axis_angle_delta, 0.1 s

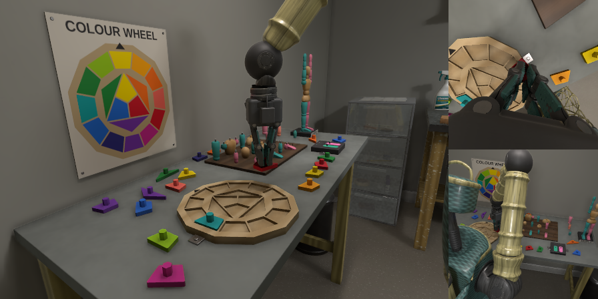R 540 134 93, 0 -1 -100, -51 -86 1, 8. Base. Camera 62 570 297, 80 -53 -27, -56 -83 -4

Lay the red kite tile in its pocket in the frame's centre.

position: -2.3 4.5 -0.5; rotation: 0.04 -0.02 1.00 11.1; gripper: 0.0
base: 0.0 0.0 0.0
